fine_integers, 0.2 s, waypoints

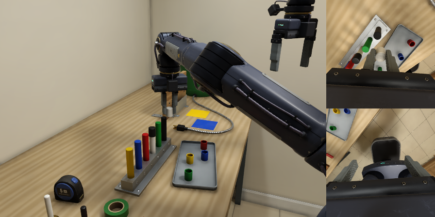R 373 60 342, 0 0 -100, 0 -100 0, 110. L 627 305 166, 0 1 -100, -21 -98 -1, 23. Camera -122 700 480, 84 -42 -34, -45 -89 -1
37275,6028,34178,31402,4,-48,11000,62698,30544,16632,-31166,3327,6,2290

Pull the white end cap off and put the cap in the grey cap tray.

37205,6032,34210,31410,1,-20,11000,57809,30040,15655,-31271,3331,-5,92
